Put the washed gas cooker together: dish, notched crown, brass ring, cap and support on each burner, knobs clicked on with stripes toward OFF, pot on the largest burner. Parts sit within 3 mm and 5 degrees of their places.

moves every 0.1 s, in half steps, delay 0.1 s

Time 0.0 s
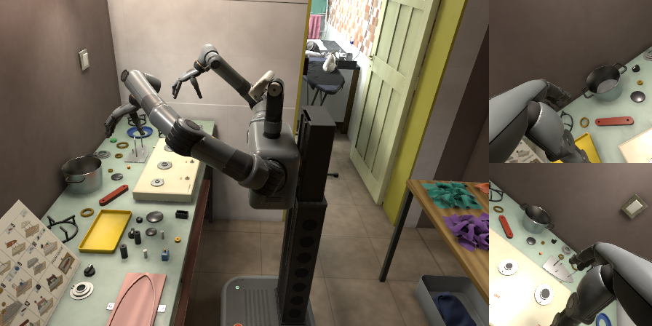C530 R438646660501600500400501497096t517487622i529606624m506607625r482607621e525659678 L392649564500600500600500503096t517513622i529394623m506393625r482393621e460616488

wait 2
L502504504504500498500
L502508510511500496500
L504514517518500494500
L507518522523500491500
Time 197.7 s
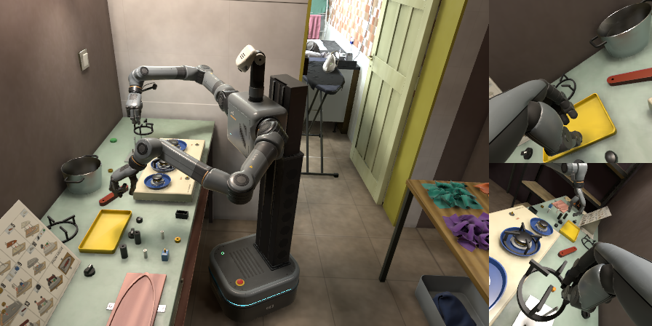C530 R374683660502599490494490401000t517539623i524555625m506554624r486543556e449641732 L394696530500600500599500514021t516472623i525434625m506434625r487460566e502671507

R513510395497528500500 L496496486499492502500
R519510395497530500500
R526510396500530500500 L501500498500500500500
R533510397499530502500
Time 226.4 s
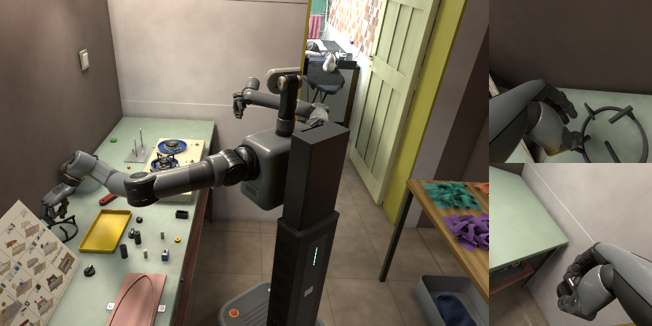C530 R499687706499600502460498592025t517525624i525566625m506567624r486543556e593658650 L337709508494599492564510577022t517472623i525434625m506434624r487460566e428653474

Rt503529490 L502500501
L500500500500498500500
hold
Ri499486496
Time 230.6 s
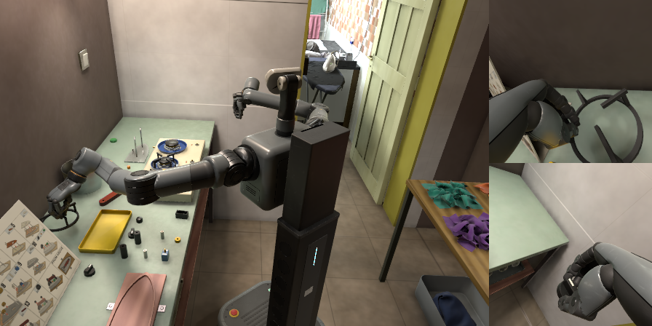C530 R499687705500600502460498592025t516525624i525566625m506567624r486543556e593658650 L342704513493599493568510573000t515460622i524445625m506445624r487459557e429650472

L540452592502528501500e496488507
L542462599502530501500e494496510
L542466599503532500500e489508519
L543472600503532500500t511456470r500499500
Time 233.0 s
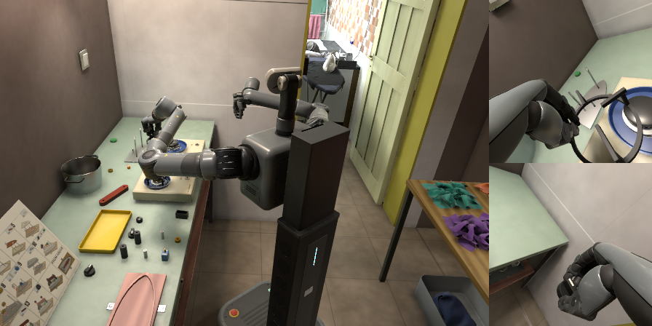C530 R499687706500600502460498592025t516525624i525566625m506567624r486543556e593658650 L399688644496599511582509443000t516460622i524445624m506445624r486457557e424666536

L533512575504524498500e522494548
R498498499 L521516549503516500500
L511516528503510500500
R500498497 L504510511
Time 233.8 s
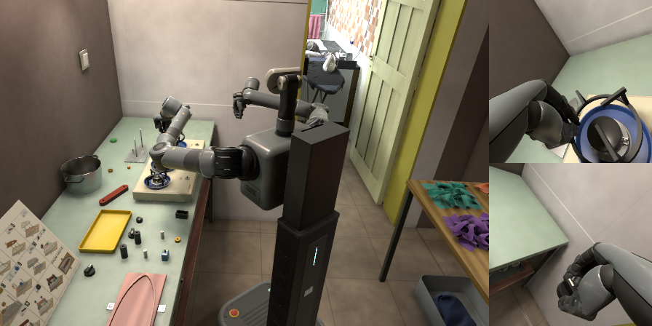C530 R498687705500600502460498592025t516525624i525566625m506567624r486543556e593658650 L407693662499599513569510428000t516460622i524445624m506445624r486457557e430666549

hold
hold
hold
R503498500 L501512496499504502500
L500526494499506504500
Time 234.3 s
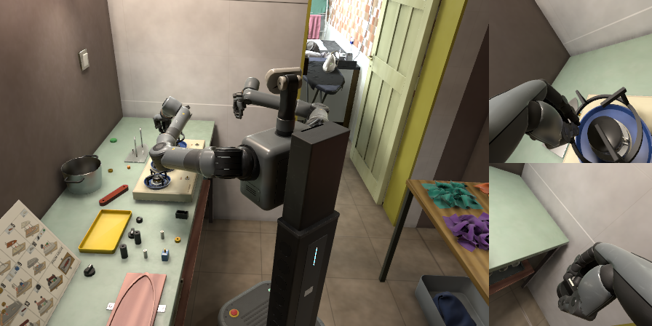C530 R499687706500600502460498592025t516525624i525566625m506567624r486543556e593658650 L406693662499599513569510428000t516460622i524445624m506445624r486457557e430666548

Rt504527491 L500534494499506504500
L500532497
L501528498
L501522498500500500500
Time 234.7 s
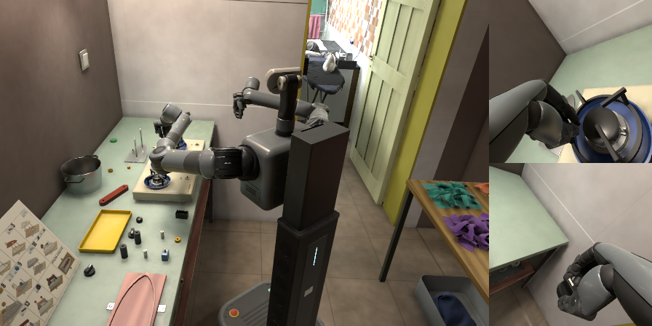C530 R499687706500600502460498592025t517525624i525566625m506567624r486543556e593658650 L406701661497599512566511426000t516460623i524445624m506445624r486457557e430669547

L500518500
L500516500
L501512498
L501508498
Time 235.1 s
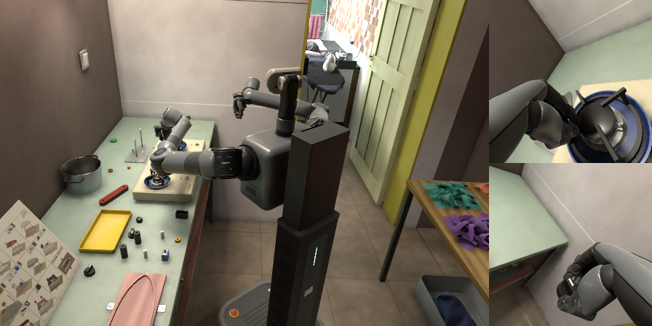C530 R499687706500600502460498592025t517525624i525566625m506567624r486543556e593658650 L406705661497599512566511426000t516460623i524445624m506445624r486457557e431671547

hold
hold
L500500500t508465480i498522489m500517490
Lt502487495i499508497m500506497
Lt500501500i500499500m500499500
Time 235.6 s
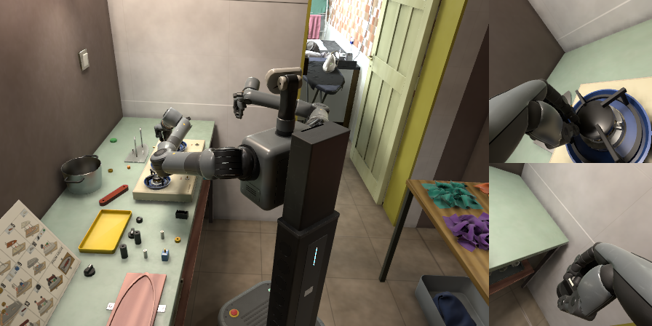C530 R499687706499600502460498592025t517525624i525566625m506567624r486543556e593658650 L406706661497599512566511426000t517460623i524445624m506445624r486457557e431672547

Li500499500
Lt500501500i500498500m500498500
R498500499 L500502497t500501500i500498500m500498500
Rt502527491i499486495 Lt500505500i501495500m500494500r500501501
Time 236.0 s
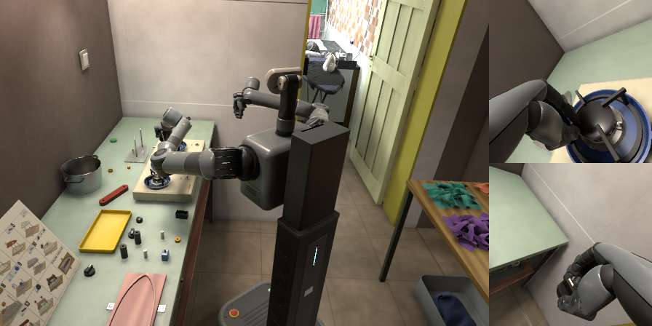C530 R499687706499600502460498592025t517525624i525566625m506567624r486543556e593658650 L406706661497599512566511426004t516463623i524443625m506443624r486457557e431672547

L498500499t500507500i501494499m500493500r500501505
L500498500i500496499m500495500r500503507
Rt502529491m500485494 L502498501t500503500i500498500r500502507
R500500497t503530490i499486496 L502496501r500501505
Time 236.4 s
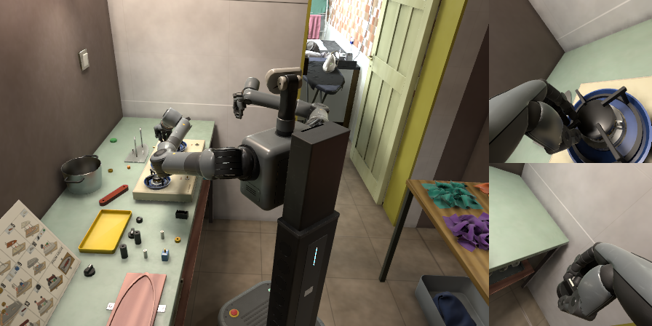C530 R499687705500600502460498592025t516525624i525565624m506567624r486543556e593658650 L406706661497599512566511426016t516469623i525437624m506437624r487459561e431672546

R492504488 L500484500r500500503
R482508474 L500468497
R471512457500498500500 L493450486500508500500r500500501
R461516443 L486444470500516500500t500504501i500496500m500496501e475472468
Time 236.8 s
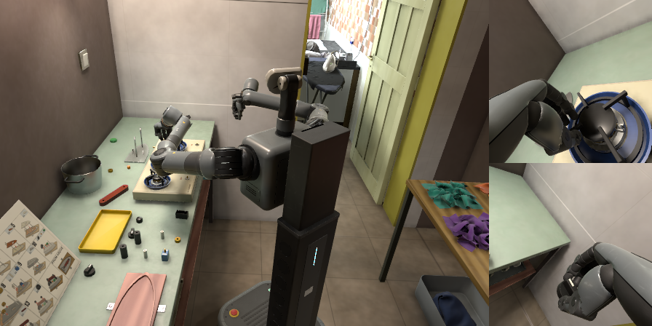C530 R497688703499600502460498592025t516525624i525565625m506567624r486543556e592659651 L406702661497599512566511426017t516470623i525437625m506436624r487460566e430671547

R450520429500498500500t503528491 L478460452500526500500t500509501i501491500m500491501
R443522419500498500500 L473480440500534500500t500515500i501486500m500486500
R439524417500498500500 L469496434498538499500i501488500
R441526418500496500500 L471498436500538497500
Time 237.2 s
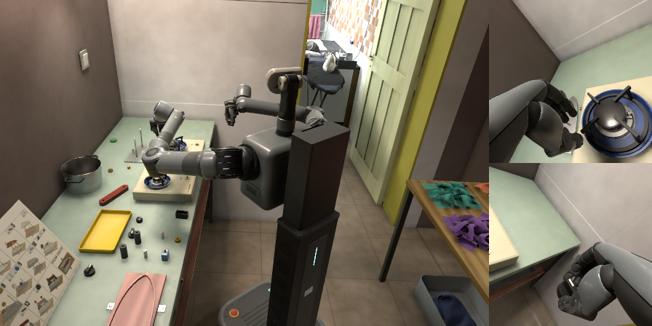C530 R487692688499600502458498591025t516525624i525565625m506567624r486543556e586663651 L402694652498599512551511415033t516478624i526429625m506428625r487460566e424667536

R444524418t504531489i499485495m500484493e453516499 L474500435501538498500m500497500
R445524419500498500500t504535487i499483494m500483492e447516497 L475500437500538500500
R445524419500498500500t504531489i499485495m500484493e444516495 L474500435498538499500
R444526418499496502500t504534487i499483494m500483492 L472500437498536499500
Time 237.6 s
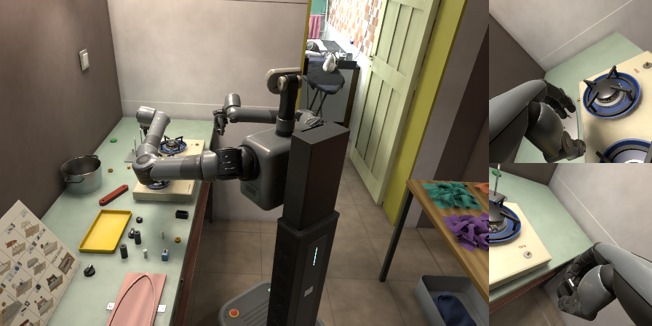C530 R474697670499600502456498590025t516525624i525565625m506567624r486543556e575667651 L396694638502599512525512404047t516485623i526421625m506422624r487460566e420665522

R444526418t505538484i499482493m500481491 L473500443498534499500
R443524419500498500500t505535486i499483494m500482492 L478498452498530499500
R443524419500498500500t504530490i499486495m500485494 L486496464500522500500
R444526421500496500500t504529490e434508478 L491496477500514500500
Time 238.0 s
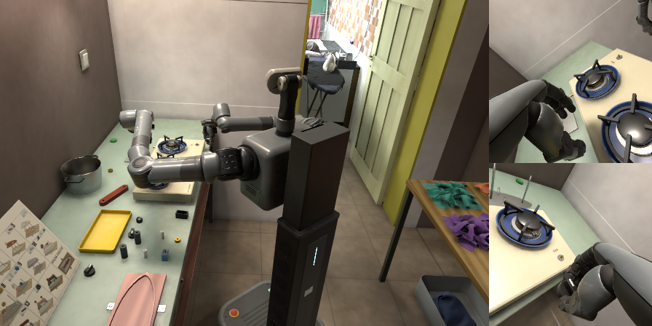C530 R461703653499600502455498589024t516525623i525565624m506566624r486543556e562671648 L391694625505599511500511401047t516485623i526421625m506421624r487460566e419663515

R450522426t503527491i500487496m500486494 L496498489
R458518438t503529490
R468514454499498502500t503527491i500487496 L500500500
R479510469
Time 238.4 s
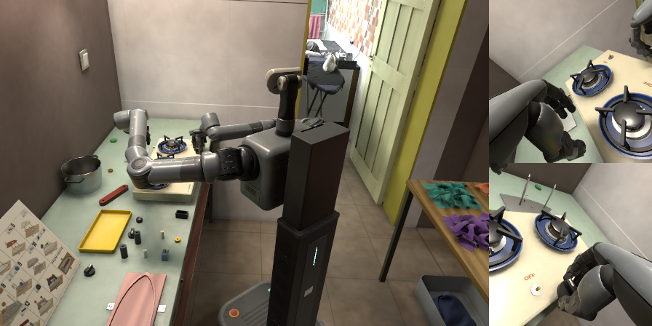C530 R450708637499600502453498588025t516525624i525565624m506567624r486543556e549673643 L390693622506599511494511401047t516485623i526421625m506421624r487460566e419663513

R492504485
hold
hold
hold
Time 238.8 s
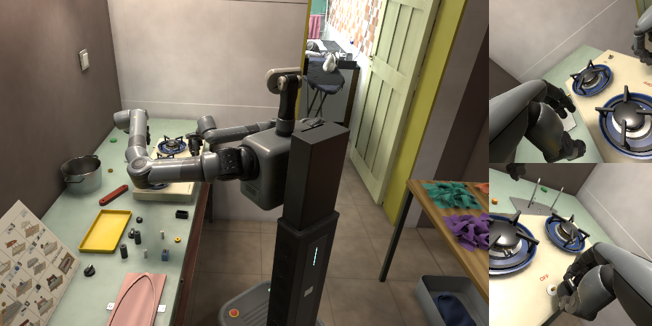C530 R448709633499600502452498588025t516525624i525565624m506567624r486543556e546674641 L390693622506599511494511401047t516485623i526421625m506421624r487460566e419663513

R500500500t503528491
R498500499e496528486
Re493558468
Rt504530490i499486496m500485494e494570458
Re492566454 L500500497
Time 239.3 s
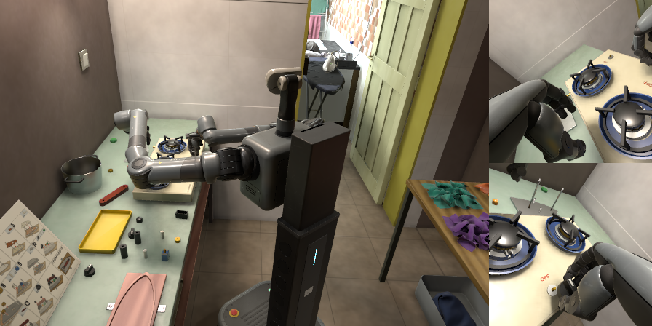C530 R447709632498600501452498588025t516525624i525565624m506567624r486543556e545680638 L390693622506599511494511401047t516485623i526421625m506421624r487460566e419663513

R502502501501500498500t504534488i499484495m500483493e489562448
Rt504532488m500484493e491544458 L500498500
Rt503529490i499486495m500485494
R502500501t503526492i500487496m500486495
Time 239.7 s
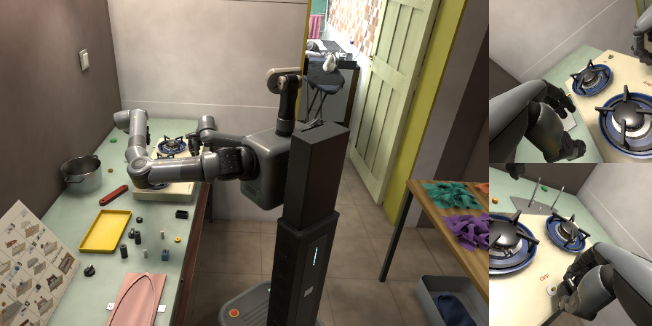C530 R447709633499600502452498588024t516525624i525565625m506567624r486543556e543693628 L390693622506599511494511401047t516485623i526421625m506421624r487460566e419663513

Ri500487496 L502500501
Ri500488496
Ri500488496
R493502499
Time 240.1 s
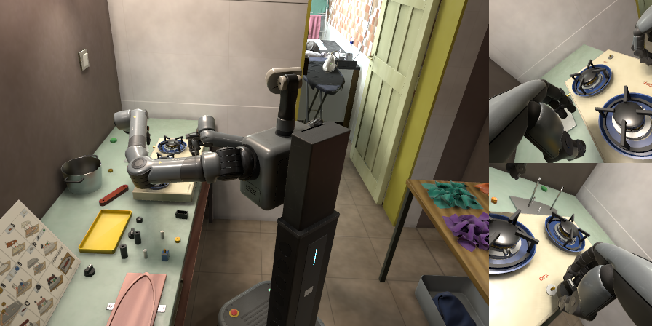C530 R448709633499600502452498588025t516525624i525565625m506566624r486543556e543693628 L390693622506599511494511401047t516485623i526421625m506421624r487460566e419663513

R483506499499500502500
R481512497t503528491i500487496m500486494
R486518498
R490522499500498500500t503529490i499486496
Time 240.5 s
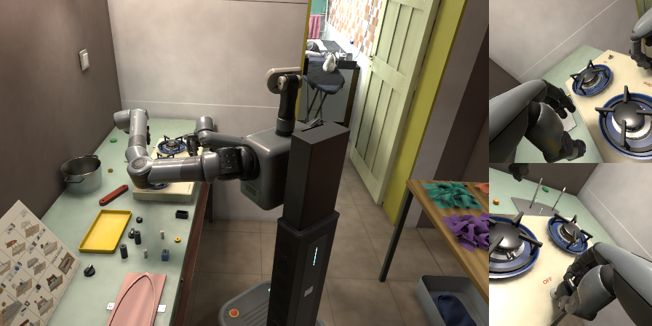C530 R445711632499600501452498588025t516525624i525565624m506567624r486543556e542693627 L390693622506599511494511401047t516485623i526421625m506421624r487460566e419663513

R497522500
R500520500
R501516498
hold
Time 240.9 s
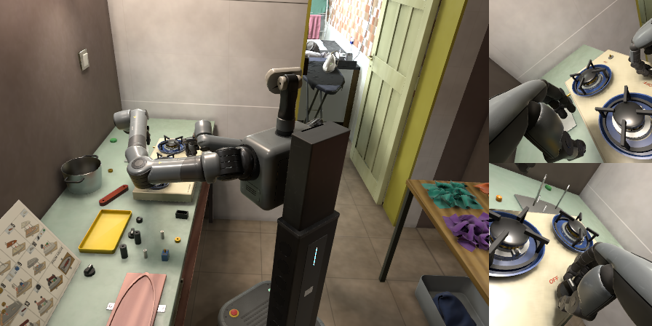C530 R443715632499600501452498587025t516525624i525565625m506566624r486543556e542694626 L390693622506599511494511401047t516485623i526421625m506421624r487460566e419663513

hold
R502500501
hold
Rt503528491i500487496
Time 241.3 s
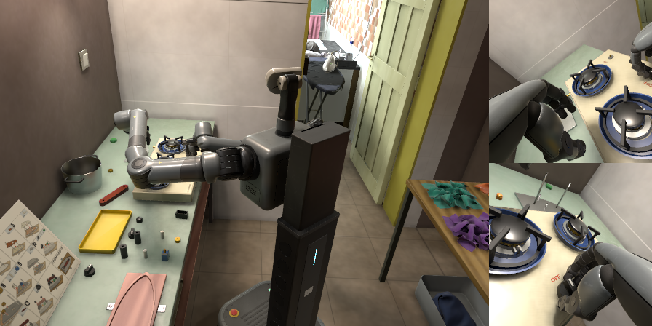C530 R444716632499600501452498587025t516525624i525565625m506567624r486543556e542694626 L390693622506599511494511401047t516485623i526421625m506421624r487460566e419663513

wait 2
R502502501
hold
Rt503529490i499486495m500485494
Rt504533488i499484495m500483493
Rt504537486i499482494m500482492
Rt507548476i498476490m500476488
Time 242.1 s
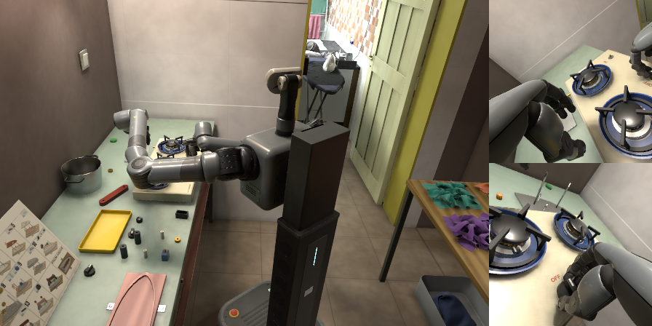C530 R444716632499600501452498587024t516525624i525565625m506566624r486543556e542695626 L390693622506599511494511401047t516485623i526421625m506421624r487460566e419663513

R502504501t507550474i498474489m500475487
R500512503t507550473m500474487
R500524503
R503532503
R502534504t509550472i498474489m500475488
hold
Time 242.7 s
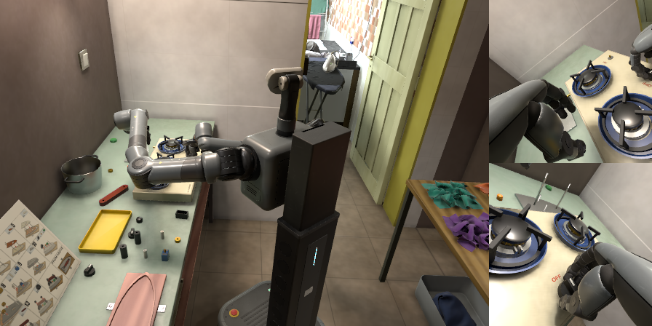C530 R443717632497600502451497587023t515526623i525565624m506567624r486543556e543695626 L390693622505599511494511401047t516485623i526421625m506421624r487460566e419663513

hold
R503522505
R503514505
R502504504
R502496504
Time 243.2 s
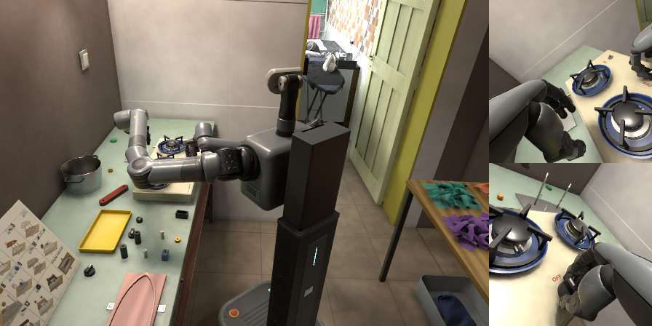C530 R443717632498600502451497587023t515526623i525565624m506567624r486543556e543695626 L390693622506599511494511401047t516485623i526421625m506421624r487460566e419663513

R502496504
hold
hold
R502500501
hold
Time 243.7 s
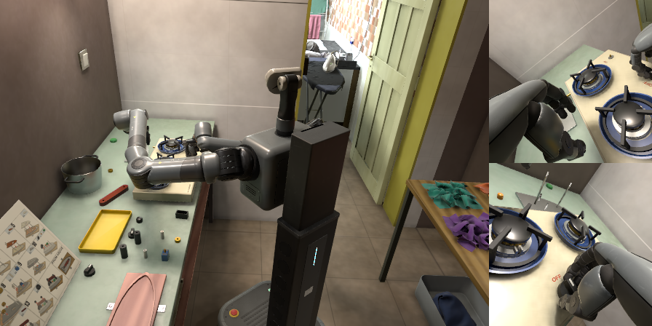C530 R443717632499600501451498587023t515526623i525565624m506567624r486543556e542695625 L390693622506599511494511401047t516485623i526421625m506421624r487460566e419663513

hold
hold
R500500500
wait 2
R502500501
Rt505538484i498481493m500481492
Rt501512497i500494498m500494498
Rt500499500i500501500m500501500
Rt500499500i500501500m500501500
Rt500499500i500501500m500502500
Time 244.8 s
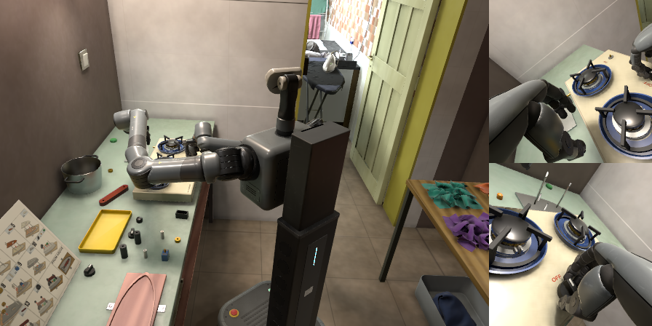C530 R443717632499600501452498587026t515524623i525566625m506568625r486543556e542695625 L390693622506599511494511401047t516485623i526421625m506421624r487460566e419663513

Rt500499500i500502500m500502500
Rt500494500i501506500m500506500r500499502
Rt501491500i501511500m500509500r500498506
Rt501493500i501509500m500506500r500497507
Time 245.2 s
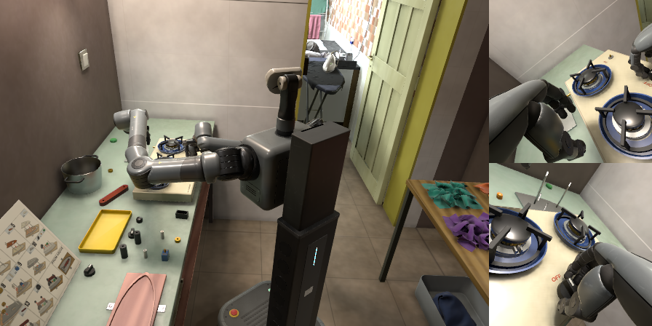C530 R444717632499600501452498588035t515520624i526571625m506572625r486542557e542695625 L390693622506599511494511401047t516485623i526421625m506421624r487460566e419663513

Rt501498500i500504500m500502500r500498507
R500496500i500499500r500499505
R502484501t500502500
R502468501i500499500r500500502
